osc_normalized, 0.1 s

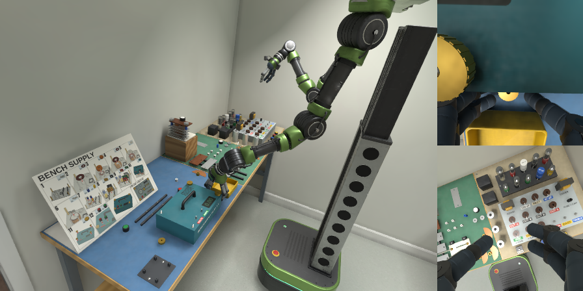R 534 -265 1243, 37 -4 -93, -26 -96 -6, 42, tips 0 -30 145, 12 29 147, -12 29 146. L 469 476 826, 0 0 -100, 100 -4 0, 34, tips 0 26 146, 12 -25 147, -12 -25 147. Base. Camera 111 1299 1556, 36 -81 -46, -89 -45 9

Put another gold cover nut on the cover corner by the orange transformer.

[0.000, 0.000, 0.000, 0.000, 0.000, 0.000, 0.34, 0.000, 0.000, 0.000, 0.000, 0.000, 0.000, 0.000, 0.000, 0.000, 0.000, 0.000, 0.000, 0.000, 0.000, 0.000, 0.46, 0.000, 0.000, 0.000, 0.000, 0.000, 0.000, 0.000, 0.000, 0.000, 0.000, 0.000, 0.000]
